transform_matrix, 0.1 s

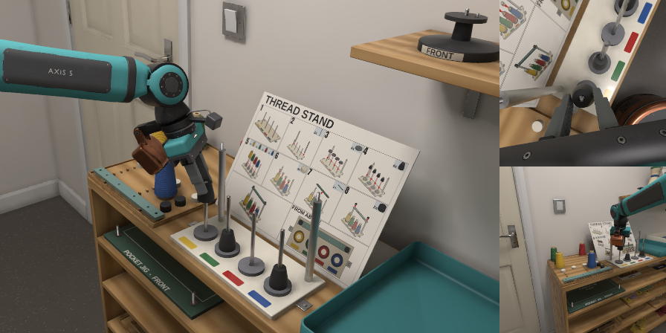R 517 -308 138, 13 -35 -93, -94 -34 0, 30. Camera -221 -841 648, 77 44 -46, 52 -86 4
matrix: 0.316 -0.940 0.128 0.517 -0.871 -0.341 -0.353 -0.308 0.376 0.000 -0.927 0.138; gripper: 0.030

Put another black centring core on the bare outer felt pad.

matrix: 0.316 -0.940 0.129 0.516 -0.871 -0.341 -0.353 -0.308 0.376 -0.001 -0.927 0.092; gripper: 0.024
